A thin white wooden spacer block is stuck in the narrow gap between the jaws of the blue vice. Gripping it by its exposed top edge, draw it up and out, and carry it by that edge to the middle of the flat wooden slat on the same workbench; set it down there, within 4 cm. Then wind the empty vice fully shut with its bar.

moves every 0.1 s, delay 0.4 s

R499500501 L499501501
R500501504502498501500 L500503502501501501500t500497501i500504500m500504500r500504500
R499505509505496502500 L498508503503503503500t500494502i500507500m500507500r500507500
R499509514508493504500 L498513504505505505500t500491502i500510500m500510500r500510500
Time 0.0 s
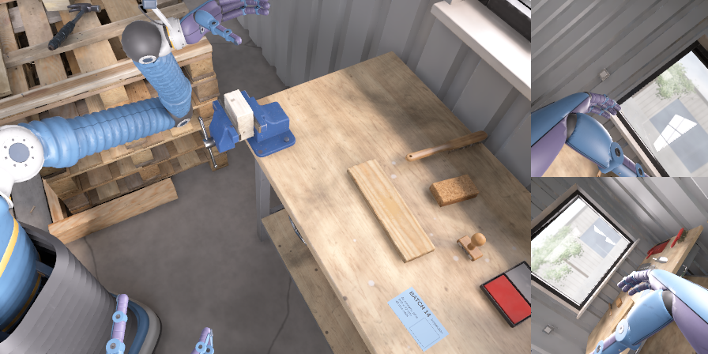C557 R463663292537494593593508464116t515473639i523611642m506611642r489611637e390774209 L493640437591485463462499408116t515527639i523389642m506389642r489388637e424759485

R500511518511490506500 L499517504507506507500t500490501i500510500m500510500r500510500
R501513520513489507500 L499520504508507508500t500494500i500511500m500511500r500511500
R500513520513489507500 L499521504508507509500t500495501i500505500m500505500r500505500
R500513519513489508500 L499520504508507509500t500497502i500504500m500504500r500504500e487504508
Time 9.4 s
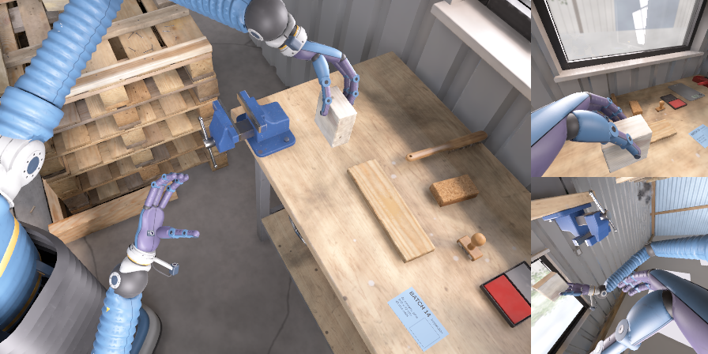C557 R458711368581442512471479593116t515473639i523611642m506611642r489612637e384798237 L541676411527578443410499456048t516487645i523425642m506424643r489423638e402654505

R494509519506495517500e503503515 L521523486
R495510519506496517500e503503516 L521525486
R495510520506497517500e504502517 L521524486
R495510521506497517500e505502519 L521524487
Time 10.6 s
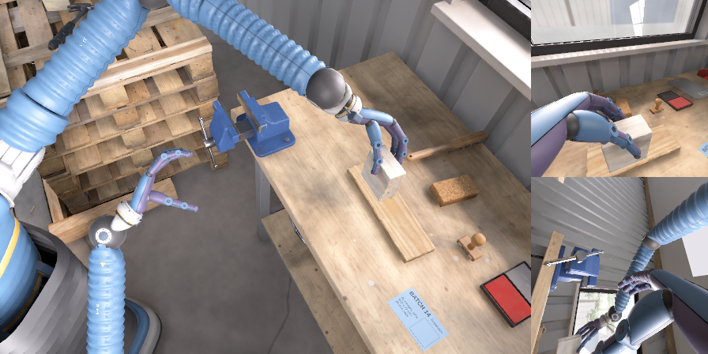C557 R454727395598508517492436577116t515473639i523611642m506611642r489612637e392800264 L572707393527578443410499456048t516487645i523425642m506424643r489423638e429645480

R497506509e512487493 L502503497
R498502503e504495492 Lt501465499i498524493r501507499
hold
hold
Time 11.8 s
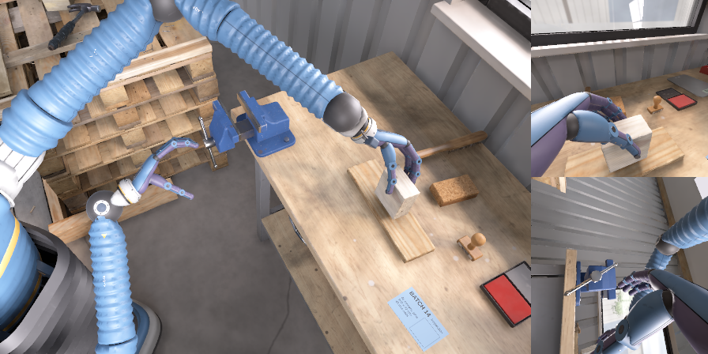C557 R452736408595529514508435576116t515473639i523611642m506611642r489612637e405789273 L582718388528577443410500456047t515487645i523425642m506424643r490423638e438647471

L497510500
L497508500501499500500
L497506500
L498503499
L498501500
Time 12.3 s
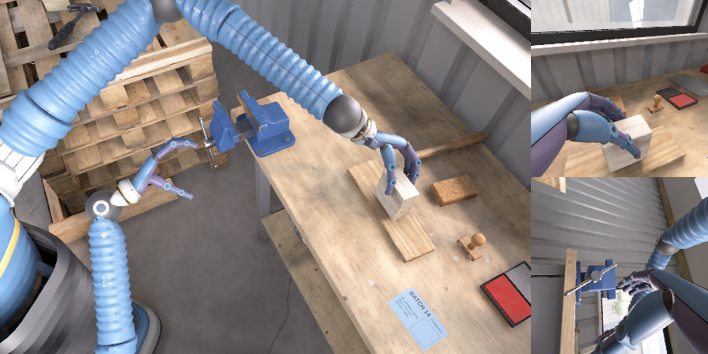C557 R452736407595529514508435576116t515473639i523611642m506611642r489612637e405789273 L582720388528577443410500456047t515487645i523425642m506424643r490423638e439647471

hold
hold
Rt506504502i500503499m500501500 L498501500
Rt535525504i501515495m500511500r500504500
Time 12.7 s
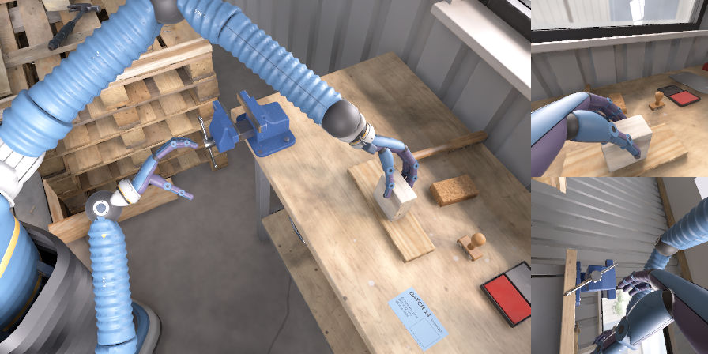C557 R452736407595529514508435576116t515473639i523611642m506611642r489612637e405789273 L582723388528578444411500455047t515487645i523425642m506424643r490423638e439648470

Rt566563492i503534483m499530496r498516497
Rt564597468i503536479m499544488r496530491
Rt522611447i502530478m498539484r494539481
Rt480586453i501516486m499524485r494532480
Ri501509491m499512489
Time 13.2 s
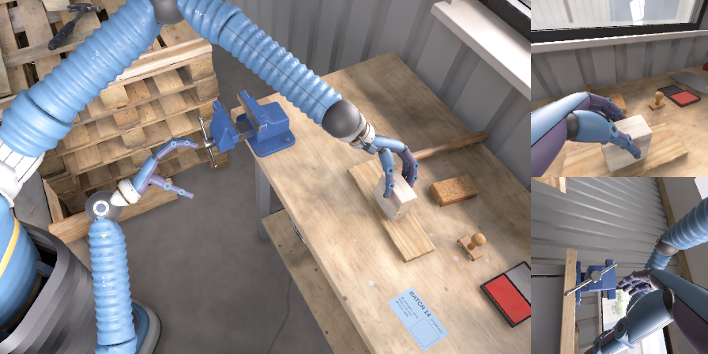C557 R452736407595529514508435576116t527480641i523616641m506614642r489613638e405789273 L582723388528578444411500455048t515487645i523425642m506424643r490423638e439648470

Rt486512495i501502498m500504495
Rt496495508i502491509m500472518r501488510
Rt491487516i502478519m500398518r504430528
Rt480481518i503472522m501368467r508377495
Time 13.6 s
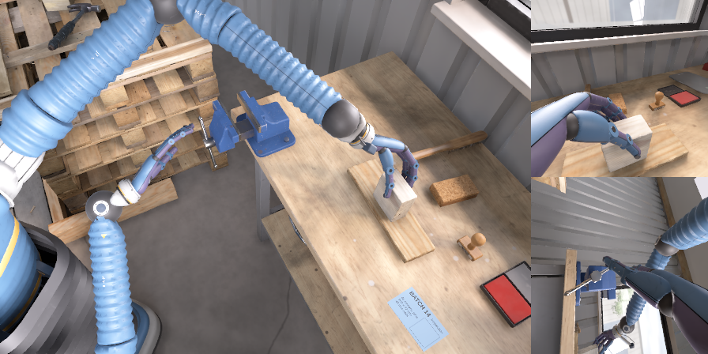C557 R452736407595529514508435576041t583604591i526657615m504663627r483655620e405789273 L582723388528578444411500455048t515487645i523425642m506424643r490423638e439648470

Rt472480513i501471518m501405424r508389440
Rt480488505r504443425
Rt490494501i499489505r501491455
Rt497496503i500496502m500501493r501501487
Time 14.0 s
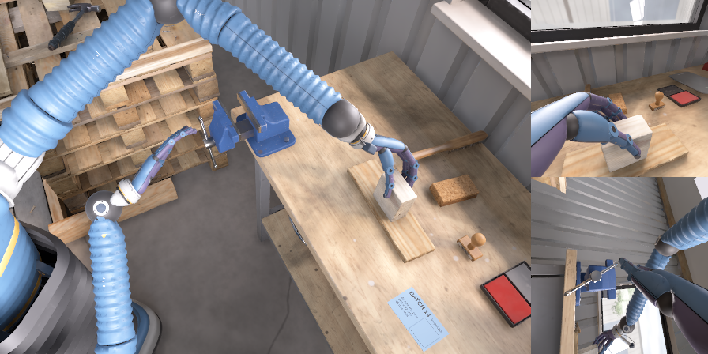C557 R452736407595529514508435576011t564612594i529649623m504625645r483637632e405789273 L582723388528578444411500455048t515487645i523425642m506424643r490423638e439648470

Rt498497503
R502500502t498498501r500500497e506493492 L498502500t501482501i499512498m499508498r500504500
R509500505t499499499e515481489 Lt499500500i500501500m500501500r500501500
R515500508r500501497e522472488 Lt500501500i500499500m500499500r500499500
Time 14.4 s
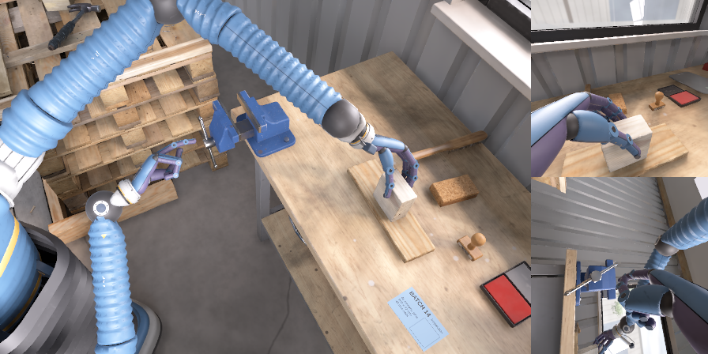C557 R452736407595529514508435576000t537593605i529620641m505530570r491527568e405789273 L582723388528578444411500455048t515487645i523425642m506424643r490423638e439648470

R517499511e523468490
R516499512e522467492 Lt500499500i500499500m500499500r500498500
R513498512e521467494 Lt499499500i500499500m500499500r500498500
R506498514e516475500 Lt499503500i500495500m500495500r500495500
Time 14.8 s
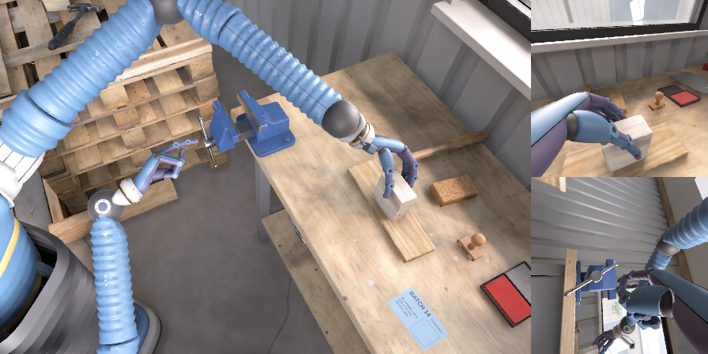C557 R454736408595529514508435576000t535590607i530619642m505531567r491528563e408785273 L582723388528578444411500455050t516489645i523425643m506424643r490423638e439648470

R498497520e508488510 Lt498509498i500492499m500493499r500493500
R489502527e501501519 L497496501t498514497i500490500m500491499r500491499
R484511532e493513525 L495486504t498517496i500490500m500490500r500490499
R483525529e483528522 L493475508t499513498i499490500m500490500r500489500
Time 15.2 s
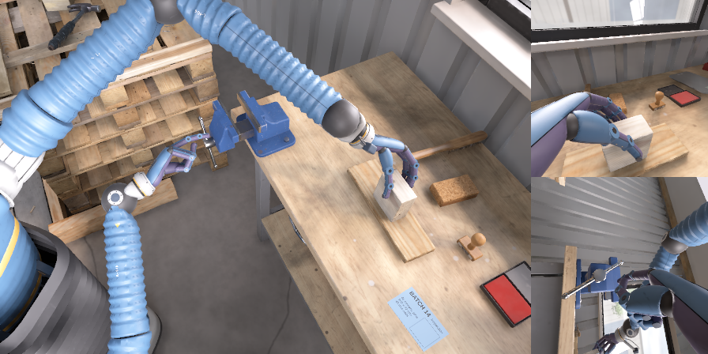C557 R461736414595529514508435576000t535590607i530619642m505531567r492529562e418771272 L582723388528578444411500455053t517491645i524423643m506423643r490421638e439648470

R487540523e479532512 L491465512t500508502i499492500m500491500r500491500
R494550510e481528494 L489463517t501501501i500496500m500496500r500496500
R503552493499499499500i504500500e484522476 L488462521t501502499m500499500
R512544474i505497501e489516460 L487464524t500502498r500501500
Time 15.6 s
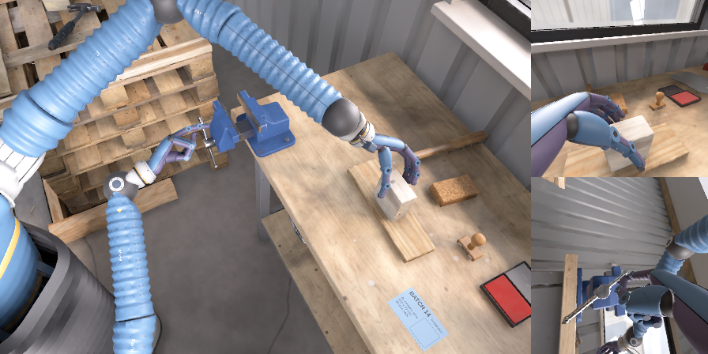C557 R459737424595529514508435576000t535590607i527616643m505531567r492529562e419770282 L581721389528578444411500455078t515505642i524412643m506412642r490411637e438647471

R519532460i505494502e494507449 L485466527
R523511453i505493503e500496446 L485469527
R523490452i502490504e507481447 L485471526t500500498
R519471460i498488505e517467457 L486478522
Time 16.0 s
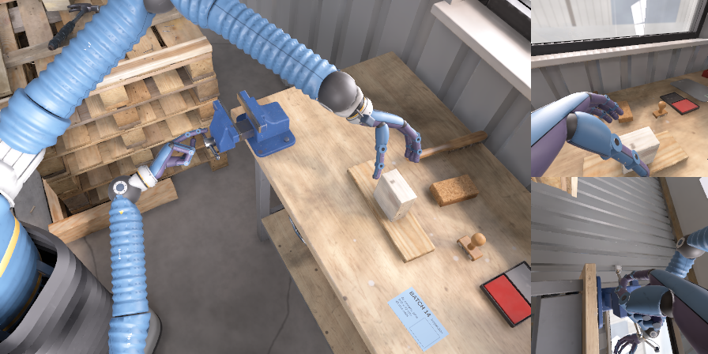C557 R457755429595529515508434575000t535590607i526625639m505531567r492529562e410782284 L578706396528578444411500455093t515513642i523405642m506405642r490403637e431645478

R513455473i493488506e520463472 L489483517
R504447491i490490505e519469492 L492490511
R495446509i489491504e517475512
R486456527i490497502e514484530
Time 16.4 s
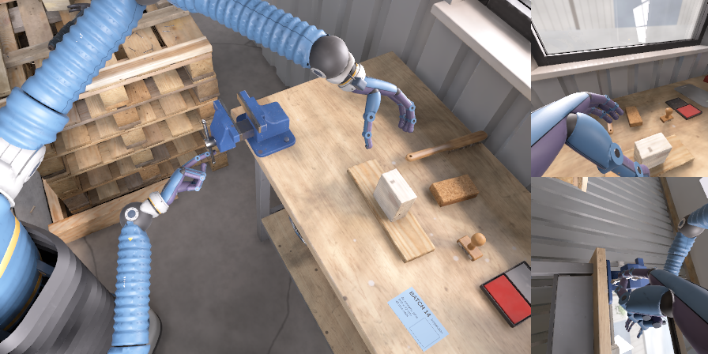C557 R465761412595529515507435576000t535590607i539628636m505531567r492529562e410781266 L572693408528578444411500455094t515513642i523405642m506405642r490404637e423647487

R480471540i492501501e508494543 L498500500
R477492546i495509498e501505546
R477512546i497512497e491518542
R481531537i501516496e481533530 L498499500
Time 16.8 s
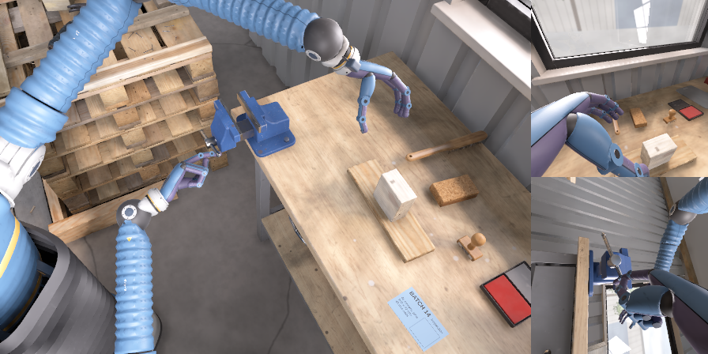C557 R468742408595529515507437577000t535590607i535606645m505531567r492529562e420765262 L569688412528578444411500455093t515512641i523405642m506405642r490404637e419648491

R488545523i501516496e478535513 L498499499
R497552505i504512496e473541493
R507550486i506506498e470542476
R514542469i508501500
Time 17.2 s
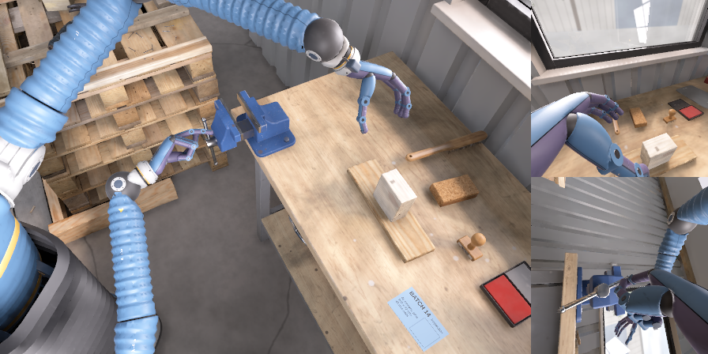C557 R460738425595529515508435576000t535589608i521601647m505531567r492529562e421766282 L569689412528578444411500455093t515512641i523405642m506405642r490404637e419648491

R520526457i508497502 L498499499
R523505453i506493503e502493448
R523484454i505489505e515474450 L498499500
R518465463i500488506e521464461
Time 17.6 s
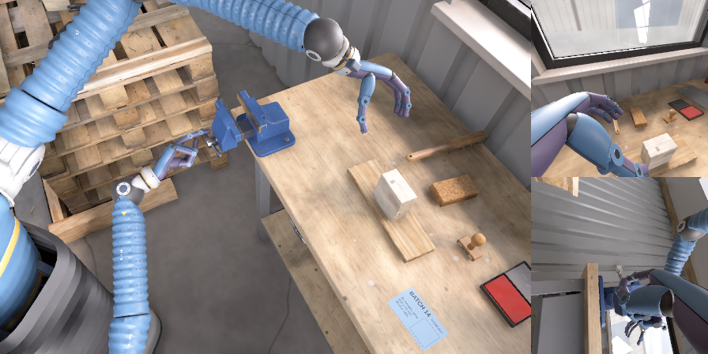C557 R458756429595529515508434575000t535590607i520628638m505531567r492529562e409783284 L569689413528578444411500455093t515512641i523405642m506405642r490404637e419648491

R511450477i495488506e521465478 L497498498
R501445496i490489506e519471499
R492448515i487490505e519474519 L497499501
R484460533i488496502e517477534
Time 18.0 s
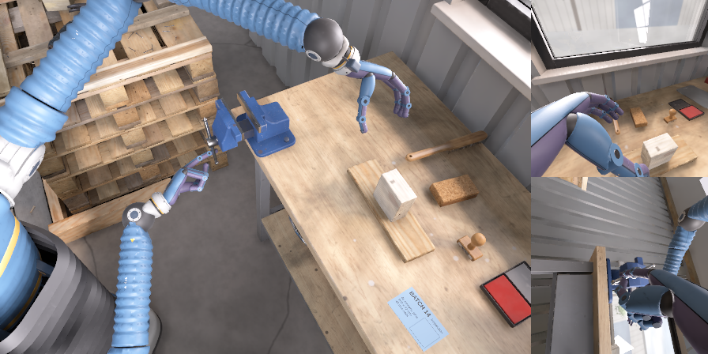C557 R467760412595529515507436576000t535590607i539632635m505531567r492529562e410781265 L569689413528578444411500455093t515512641i523405642m506405642r490404637e419648491

R479477544i491500500e510488544
R477498547e500504544 L498499501
R478520544i498509498e492518538 L498500499
R484537532i501512498e487524523
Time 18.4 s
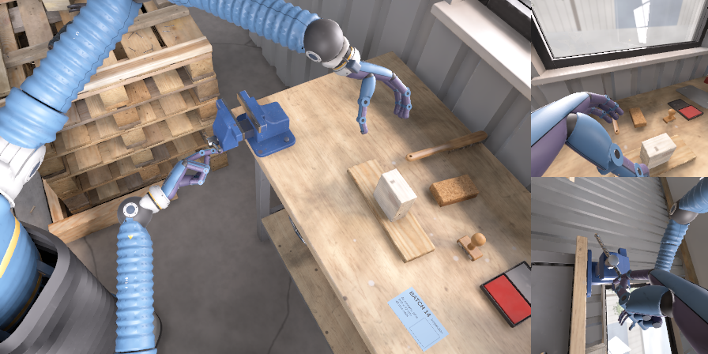C557 R468741409595529515507437577000t535590607i536608645m505531567r492529562e420766264 L569688412528578444411500455093t515512641i523405642m506405642r490404637e419648491

R491549517i504513497e482531505
R500552498i507510497e472543488
R509549480i509507497e474539470
R517536464i509503499
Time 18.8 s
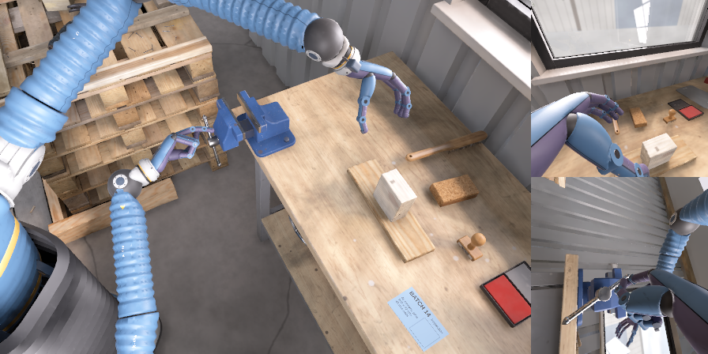C557 R460739427595528515508435576000t535589607i521601646m505531567r492529562e421765283 L569688412528578444411500455093t515512641i523405642m506405642r490404637e419648491

R522518454i508497502 L498498499
R523497452i505490505e504489449 L498499500
R521477457i500488506e513474454
R516459469i498488506e520462467
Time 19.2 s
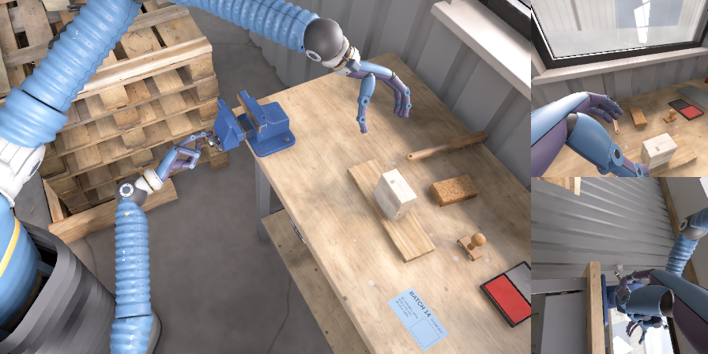C557 R460758428595529515508434575000t535590607i524626638m505531567r492529562e411781282 L569689413528578444411500455093t515512641i523405642m506405642r490404637e419648491

R508448483i493489506e521461484
R498446503i490492504e519470506
R489452522i488495503e515480526
R481465538i490500500e509491540
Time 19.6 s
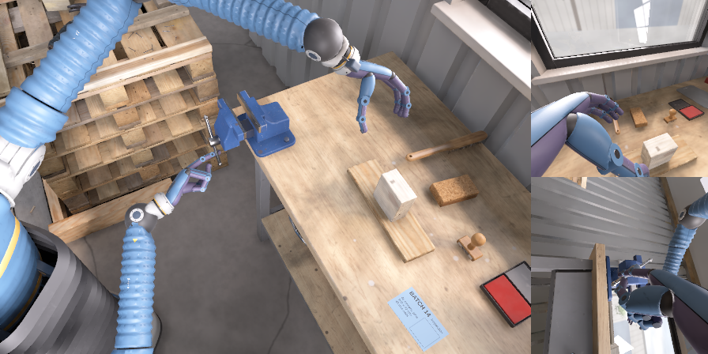C557 R469759411595529515507436576000t535590607i541629636m505531567r492529562e413777264 L569689413528578444411500455093t515512641i523405642m506405642r490404637e419648491

R476483547i492505499e500506547 L497498501
R476506547i494510497e489524546
R480527540i497513496 L498500500
R486542527i500514496
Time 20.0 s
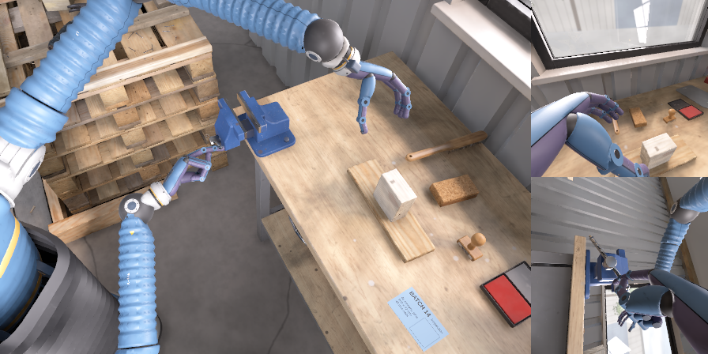C557 R469739411595529515507437577000t535589607i536606645m505531567r492529562e422762266 L569689412528578444411500455093t515512641i523405642m506405642r490404637e419648491

R494550511i504509498
R503551492i508510497e474539482
R512545474i509504499e476534465
R519531460i509499501e488516453
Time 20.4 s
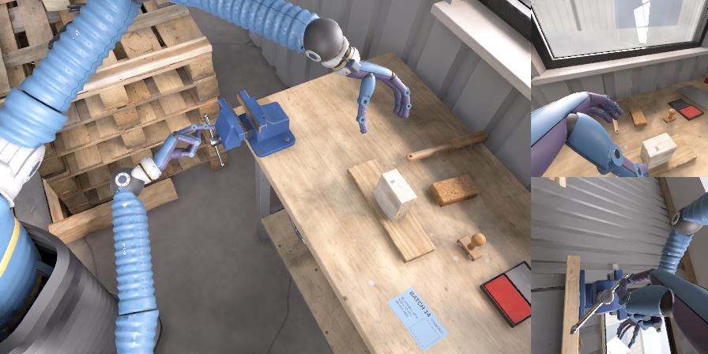C557 R461740429595529514508435575000t535589607i520606645m505531567r492529562e419768285 L569689412528578444411500455093t515512641i523405642m506405642r490404637e419648491

R523511452i507496502e502495447 L498498499
R523490453i503491504e513477449
R520469460i498489506e517468458 L498498500
R513454474i496488507e517468474 L497498500
